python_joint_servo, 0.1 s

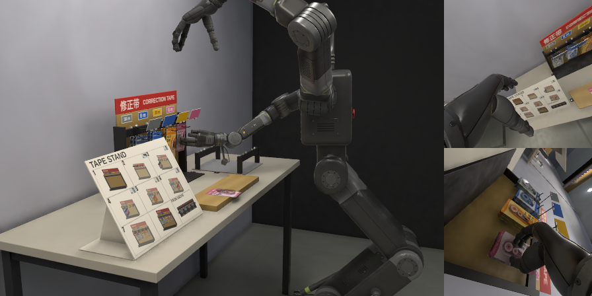R joints 66 52 -98 90 -82 -36 71, 632 -232 166, 99 -16 4, 15 98 11, 27, tips 15 26 124, 24 68 125, 6 66 125, -10 43 56, -22 41 51. L joints 8 127 32 94 121 -83 22, 370 365 567, 0 0 -100, -100 0 0, 96, tips 15 12 123, 21 -106 124, 4 -106 125, -13 -107 122, -28 -104 102. Torso joints 289. Base. Camera -78 1749 542, 26 -95 -19, -97 -26 -1
right.servo_j([1.161, 0.916, -1.704, 1.566, -1.431, -0.635, 1.244])
right.gripper.move(0.027)
right.move_thumb(0.015, 0.026, 0.124)
right.move_index(0.024, 0.068, 0.125)
right.move_middle(0.006, 0.066, 0.125)
right.move_ring(-0.010, 0.043, 0.056)
right.move_little(-0.022, 0.041, 0.051)
left.servo_j([0.132, 2.221, 0.561, 1.637, 2.109, -1.449, 0.388])
left.gripper.move(0.096)
left.move_thumb(0.015, 0.012, 0.123)
left.move_index(0.021, -0.106, 0.124)
left.move_middle(0.004, -0.106, 0.125)
left.move_ring(-0.013, -0.107, 0.122)
left.move_little(-0.028, -0.104, 0.102)
torso.move(0.289)
base.move(0.000, 0.000, 0.000)

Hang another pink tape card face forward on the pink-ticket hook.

right.servo_j([1.156, 0.908, -1.702, 1.554, -1.438, -0.645, 1.244])
right.gripper.move(0.012)
right.move_thumb(0.015, 0.041, 0.120)
right.move_index(0.023, 0.061, 0.123)
right.move_middle(0.006, 0.059, 0.122)
right.move_little(-0.021, 0.041, 0.051)
